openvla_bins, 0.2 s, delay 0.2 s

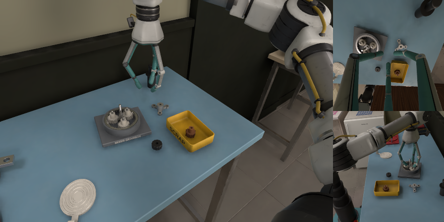R -58 -81 708, -5 77 63, 98 -7 17, 36, tips 0 -24 199, 21 12 199, -22 12 199. Camera 521, 4 -77 -63

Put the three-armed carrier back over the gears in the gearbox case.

132 141 146 129 112 116 53 128 128 128 128 128 128 128 128 128
